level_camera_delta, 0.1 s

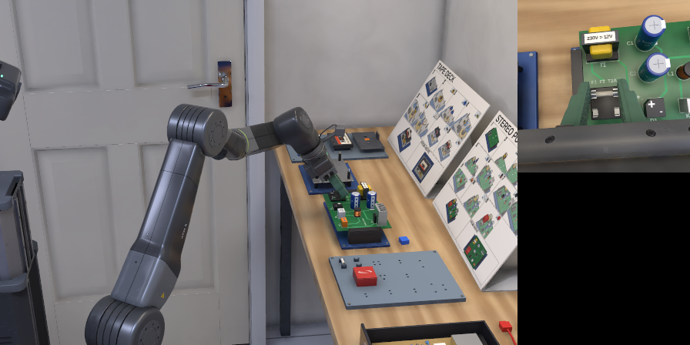R 208 858 1754, 57 82 6, 10 0 -99, 31. Base. Camera 1728, 0 42 91, 100 1 0

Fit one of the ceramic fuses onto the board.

R500501499500500500511 B500500500
